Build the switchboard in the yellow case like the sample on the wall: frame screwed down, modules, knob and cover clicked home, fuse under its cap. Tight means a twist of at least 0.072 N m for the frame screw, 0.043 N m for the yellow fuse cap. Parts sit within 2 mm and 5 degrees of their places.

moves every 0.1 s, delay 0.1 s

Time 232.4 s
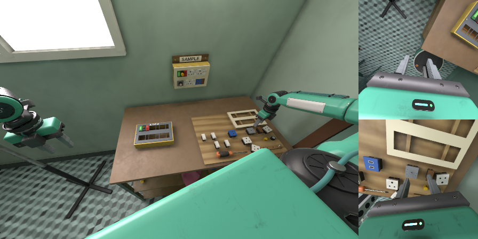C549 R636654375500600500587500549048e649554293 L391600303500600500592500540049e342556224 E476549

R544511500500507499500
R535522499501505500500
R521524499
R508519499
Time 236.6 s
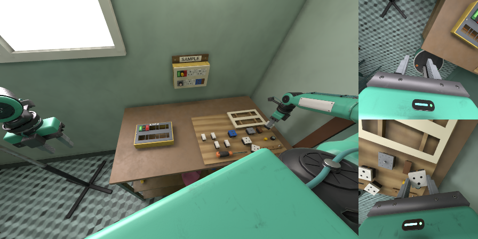C549 R650654375500600501577499564043e648554294 L391600303500600500592500540049e342556224 E476549

R457492500500482500500
R455497500500481500500
R455499499500481500500
R455499498500482500500
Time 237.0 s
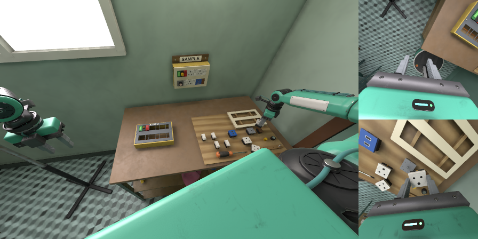C549 R631651376501600501555499583043e649554293 L391600303500600500592500540049e342556224 E476549

R455498499500482501500
R455498500500482501500
R455499499500482500500
R456499499500482500500
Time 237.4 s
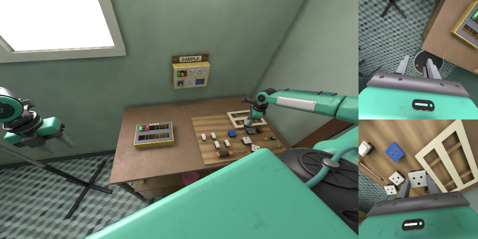C549 R609651376500600500527500596043e646556300 L391600303500600500592500540049e342556224 E476549

R456499499500482500500
R455499499500482500500
R455498499500482500500
R456498499500482501500
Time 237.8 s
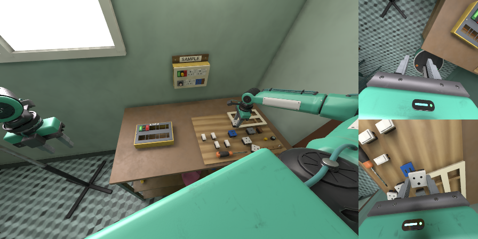C549 R589651376500600500499500600043e642559308 L391600303500600500592500540049e342556224 E476549

R455499499500481501500e485507525
R455499500500481500500e482504528
R455498500501482500500e481507526
R455498499500482500500e480508526
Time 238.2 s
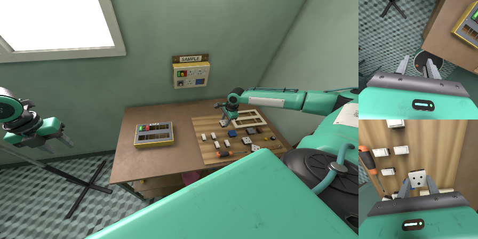C549 R569651376500600500470499595043e635562319 L391600303500600500592500540049e342556224 E476549

R456499498500482500500
R456498500501482500500
R456499500500482500500
R455499499500482500500
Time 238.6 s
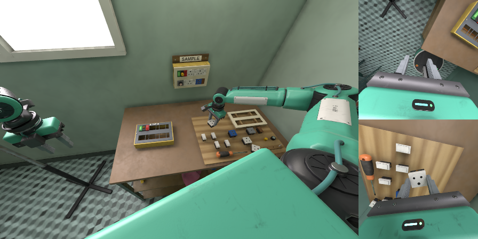C549 R549651376500600500444500583043e625565330 L391600303500600500592500540049e342556224 E476549

R456499499500482500500
R456499499500481501500
R456498500500481501500e467504524
R456499500501482500500
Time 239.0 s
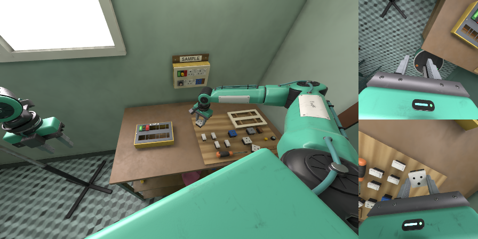C549 R529651376499600500423500564043e611568341 L391600303500600500592500540049e342556224 E476549

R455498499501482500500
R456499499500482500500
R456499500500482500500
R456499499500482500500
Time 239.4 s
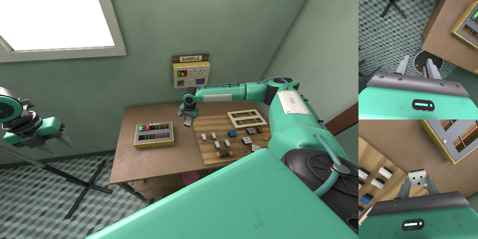C549 R509651376500600500408500539043e595571349 L391600302500600500592500540049e342556224 E476549

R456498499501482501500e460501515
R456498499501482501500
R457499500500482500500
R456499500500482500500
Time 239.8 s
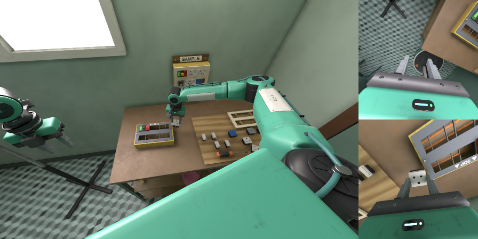C549 R490651376500600500401500512033e577572355 L391600302500600500592500540049e342556224 E476549

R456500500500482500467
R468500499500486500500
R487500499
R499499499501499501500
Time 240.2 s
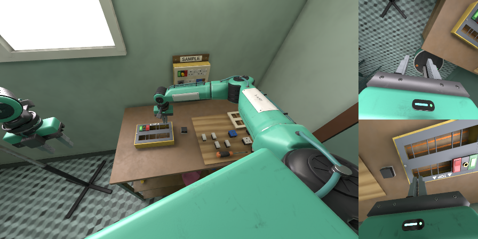C549 R476652376500600499400500493000e565573357 L392600302500600500592500540049e343556224 E476549

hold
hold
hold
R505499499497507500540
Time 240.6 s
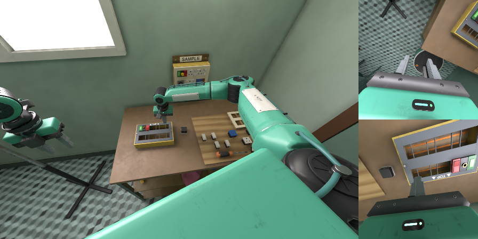C549 R476652376500600500400500493000e564573357 L391600302500600500592500540049e342556224 E476549

R511500498493514500540
R513500497492516500540
R513500497492516501522
R512500497492516502500
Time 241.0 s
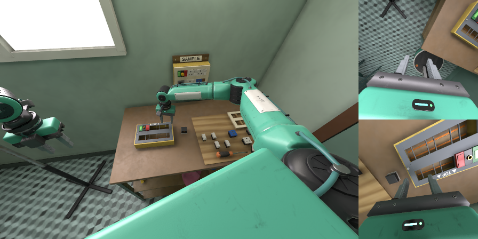C549 R480652375499600490401500512056e567575356 L391600302500600500592500540049e342556224 E476549

R511499498492516502500
R511499498493516502500
R511500498493516503500
R511500498493516503500e515503496
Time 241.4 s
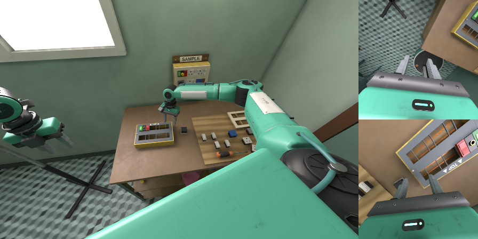C549 R485652375490597479408500540056e576578354 L391600302500600500592500540049e342556224 E476549

R511499498493516504500e515502496
R511499498493516504500
R511499499493515504500
R509499499494515505500
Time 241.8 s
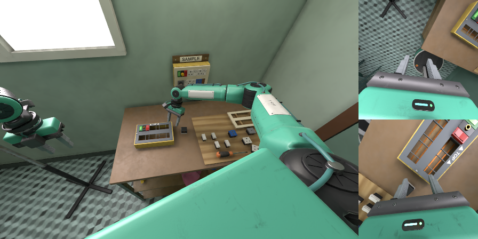C549 R490652374479594472421500561056e584579352 L391600302500600500592500540049e342556224 E476549

R510499499494516506500
R510499499494516506500
R510499499495516506500
R509499500495516507500
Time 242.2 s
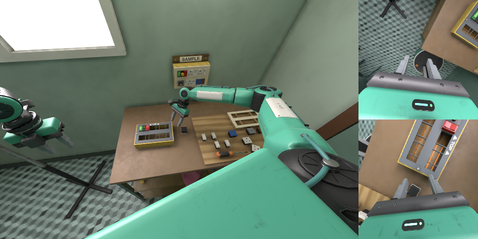C549 R494652374464589472438500579056e594581347 L391600302500600500592500540049e342556224 E476549

R509499500496516507500
R510499500496516507500e521500489
R510499501496516507500
R509500501497516507500
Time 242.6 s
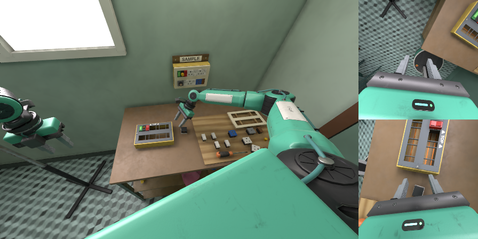C549 R498652375448582477460500592056e604582342 L391600302500600500592500540049e342556224 E476549

R509501500497516508500
R509502501498516508500
R509503502499515508500
R509504502499514507500
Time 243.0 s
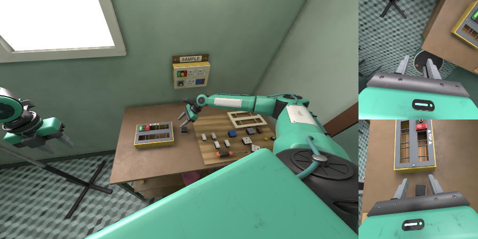C549 R501653376436576488481500598056e611583337 L391600302500600500592500540049e342556224 E476549

R509508501499512506500
R508516500500507504500
R509523500
R505523499
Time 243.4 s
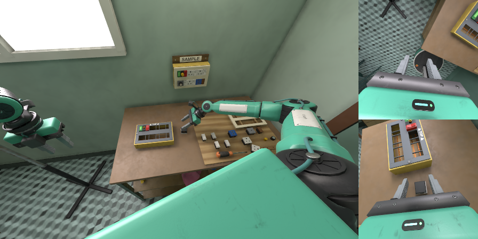C549 R505659377429571497495500600056e617585332 L391600303500600500592500540049e342556224 E476549

R502519499e494508502
R501511499
hold
hold
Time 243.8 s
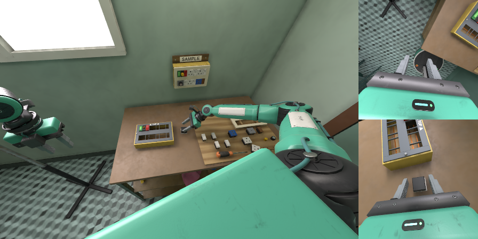C549 R506666377429571496495500600056e616588332 L391600303500600500592500540049e342556224 E476549

hold
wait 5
R501499499
hold
hold
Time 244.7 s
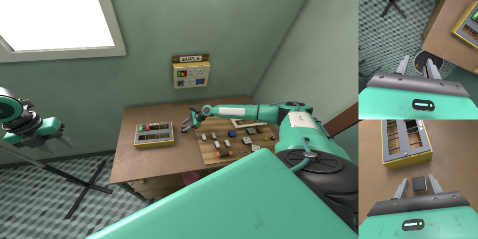C549 R506666377429571496495500600056e616588332 L391600303500600500592500540049e342556224 E476549

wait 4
R500504498
R499510498
R499511498
R500510499
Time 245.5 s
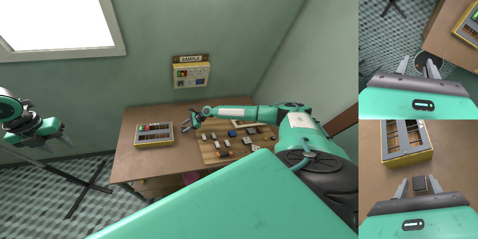C549 R506669376429571496495500600056e615590332 L391600303500600500592500540049e342556224 E476549

R500508499
R500506499
R500503499
hold
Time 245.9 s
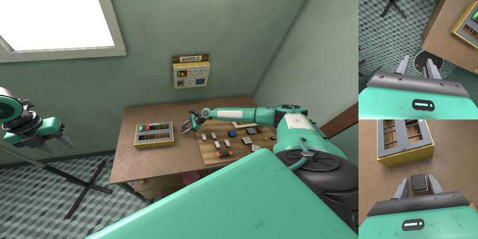C549 R506672376429571496495500600056e614591331 L391600303500600500592500540049e342556224 E476549

hold
R501499499500500500460
R501499499500500500460
R500500499500500500460
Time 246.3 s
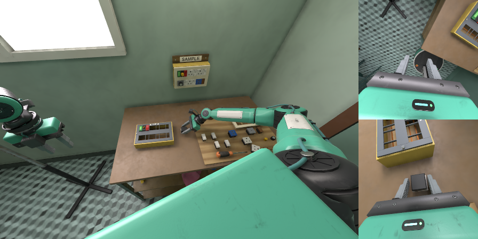C549 R506672376429571496495500600037e614591331 L391600303500600500592500540049e342556224 E476549

R500500499500500500490
R500499499500500500490
R500499499500500500490
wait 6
R501492499500500499500
R502486500500500497500
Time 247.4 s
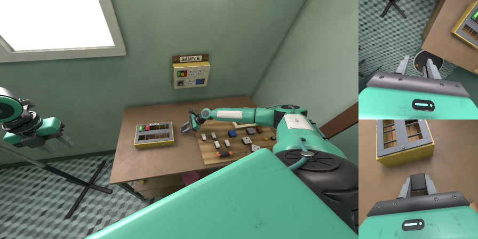C549 R506672376430571496495500600037e614591332 L391600303500600500592500540049e342556224 E476549

R507486501500500492500
R512490502501500486500e496479512
R514491503501500482500
R514492504501500482500
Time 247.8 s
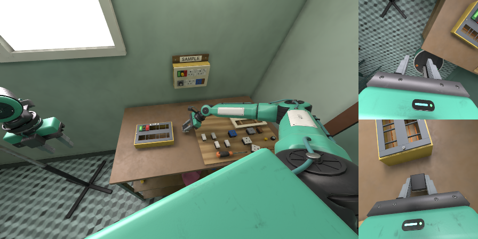C549 R510667377442581497495500600037e614582335 L391600303500600500592500540049e342556224 E476549

R515493504501500482500
R517493504501500482500
R518495504501500482500
R518497504501500482500
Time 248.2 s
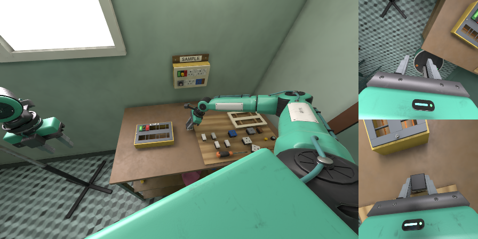C549 R517664379466594498495500600037e611577339 L391600303500600500592500540049e342556224 E476549

R518499505501500482500
R518500505500500482500
R519501504500500482500
R519500504501500482500
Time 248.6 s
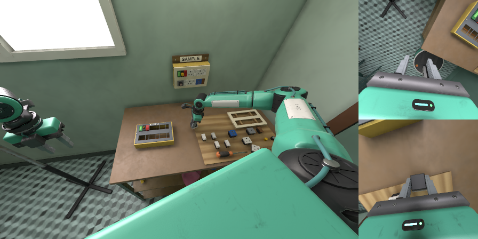C549 R525664382493600499495501600037e606575343 L391600303500600500592500540049e342556224 E476549

R519500504501500482500e481495512
R518500505501500482500
R519500505501500482500
R518500504501500482500
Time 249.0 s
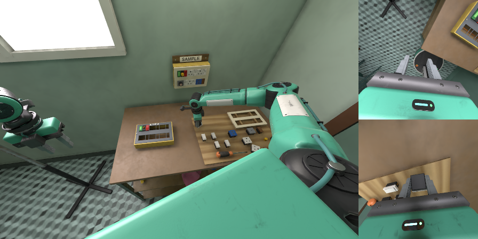C549 R534665384520598501495500600037e599574347 L391600302500600500592500540049e342556224 E476549

R519500504501500482500
R518499504501500482500
R518499505501500482500
R517500505501500482500
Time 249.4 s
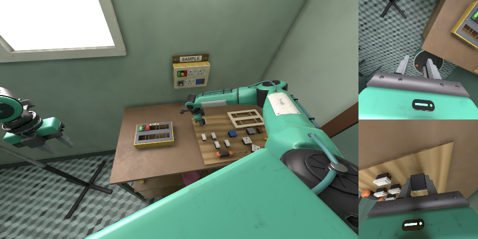C549 R542665387546589502495500600037e591574350 L391600302500600500592500540049e342556224 E476549

R515504503501500482500
R512507502501500482500
R507508501501499485500
R503509499501499488500
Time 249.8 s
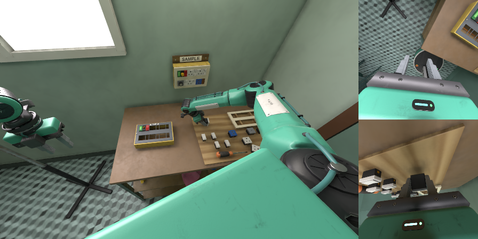C549 R548667388566575503496500600037e583577352 L391600302500600500592500540049e342556224 E476549

R501510498501500493500e480508503
R501509499
R501504500500500500500
hold
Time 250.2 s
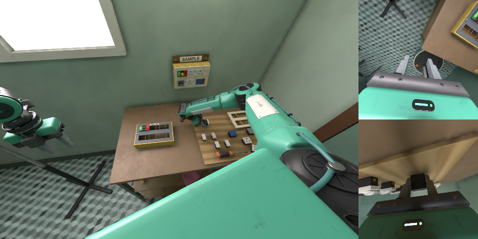C549 R549672388574567504495500600037e576581353 L391600302500600500592500540049e342556224 E476549

R500500499
hold
R500500499500500501523
hold
hold
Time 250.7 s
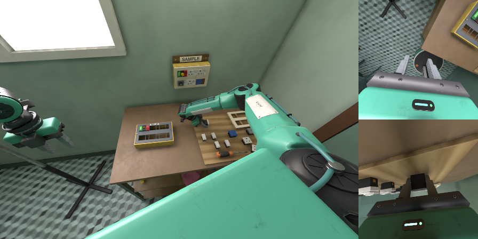C549 R548672388574567504495500600056e576581353 L391600302500600500592500540049e342556224 E476549

hold
R501499499500500501500
R501499499500500507500
R502499499499500514500
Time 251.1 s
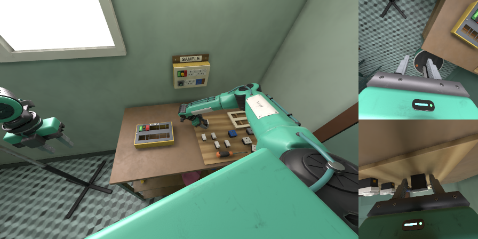C549 R548672388573568504495500600060e579580353 L391600302500600500592500540049e342556224 E476549

R503499499499500517500
R502499499499500518500
R501498500499500518500
R501498500499500518500
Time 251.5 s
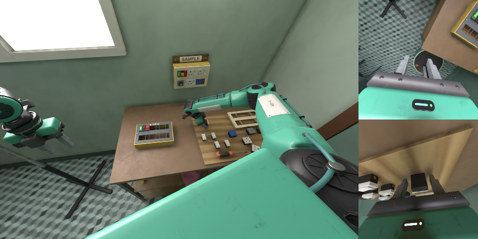C549 R549672388553585502495500600060e592577349 L391600302500600500592500540049e342556224 E476549

R501498499499500518500
R501498499500500517500
R501498499499500517500
R501498499499500518500
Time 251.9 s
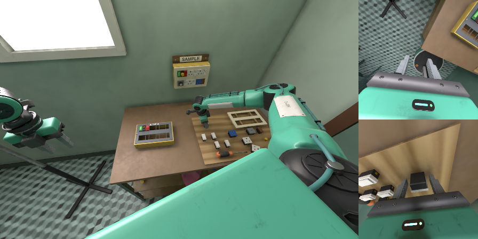C549 R549671389532595502495500600060e602575345 L391600302500600500592500540049e342556224 E476549

R501498499499500518500
R501497499499500518500e521494487
R501497499499500517500
R500497499499500517500
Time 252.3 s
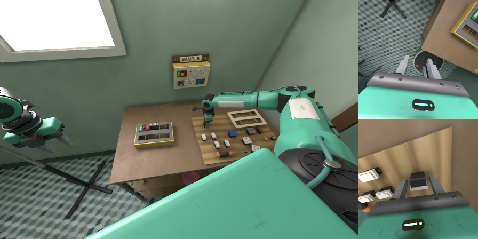C549 R549671388505600500495500600060e613573338 L391600302500600500592500540049e342556224 E476549

R501497499499500518500
R502497499499500518500
R501497499500500518500
R501497499500500518500
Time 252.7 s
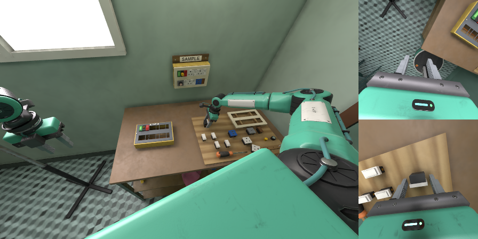C549 R550670389478598498495501600060e621573332 L391600303500600500592500540049e342556224 E476549

R501497499499500517500
R501497499499500517500
R501497499499500518500
R502497499499500518500
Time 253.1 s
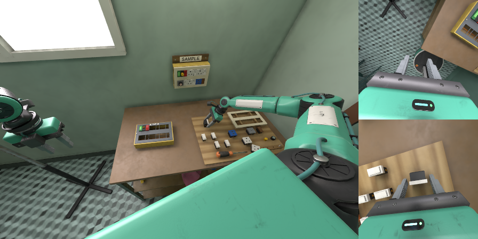C549 R550669389450587497495500600060e627575325 L391600303500600500592500540049e342556224 E476549

R502496499499500517500
R502496499500500516500
R501497499500500510500
hold
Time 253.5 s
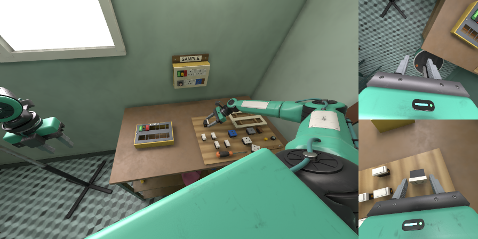C549 R551668389431572496495500600060e629578322 L391600303500600500592500540049e342556224 E476549

R499499499500500501500
R499499499
hold
hold
